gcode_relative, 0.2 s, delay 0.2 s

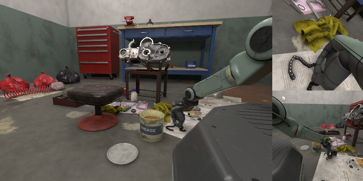R 555 233 -1, -1 0 -100, 94 34 -1, 0, tips 22 45 129, 25 65 131, 8 53 80, -13 49 72. Camera -202 313 380, 95 21 -22, 22 -98 0

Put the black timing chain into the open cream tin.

G91 G1 X-0.3 Y-0.1 Z5.9 A0.0 B0.0 C0.0 S0.1
M100 (middle) 0.0 1.0 -1.0
M100 (ring) 0.0 0.5 -1.6
